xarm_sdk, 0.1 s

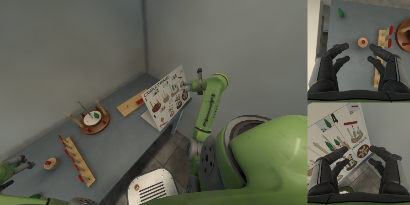R 516 -411 215, 70 -13 -71, -18 -98 0, 51, tips 18 -34 147, 18 34 147, -18 34 147, -18 -34 147. L 315 484 185, 39 25 -89, 57 -82 2, 48, tips 19 32 147, 18 -32 147, -18 -32 146, -18 32 147. Base. Camera 104 -23 677, 60 -20 -77, -31 -95 0
right.set_servo_cartesian([516.4, -411.5, 215.1, 179.6, -45.1, -9.9])
right.set_gripper_position(347)
right.move_thumb(18.4, -33.7, 146.5)
right.move_index(18.4, 33.8, 146.8)
right.move_middle(-18.4, 33.8, 146.8)
right.move_ring(-18.4, -33.7, 146.8)
left.set_servo_cartesian([315.4, 484.2, 184.5, 178.9, -27.4, 35.0])
left.set_gripper_position(322)
left.move_thumb(18.5, 32.0, 146.8)
left.move_index(18.4, -31.9, 146.7)
left.move_middle(-18.4, -32.1, 146.3)
left.move_ring(-18.4, 32.2, 146.7)
base.move(0.0, 0.0, 0.0)

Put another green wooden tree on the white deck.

right.set_servo_cartesian([516.6, -411.7, 214.8, 179.6, -45.2, -9.9])
right.set_gripper_position(348)
right.move_thumb(18.4, -33.5, 146.6)
right.move_index(18.4, 34.1, 146.9)
right.move_middle(-18.4, 34.1, 146.9)
right.move_ring(-18.4, -34.1, 146.9)
left.set_servo_cartesian([258.8, 486.1, 158.3, 179.3, -27.8, 37.3])
left.set_gripper_position(323)
left.move_thumb(18.5, 32.1, 146.8)
left.move_index(18.4, -32.0, 146.6)
left.move_middle(-18.4, -32.3, 146.3)
left.move_ring(-18.4, 32.3, 146.7)
base.move(0.1, -0.1, 0.0)
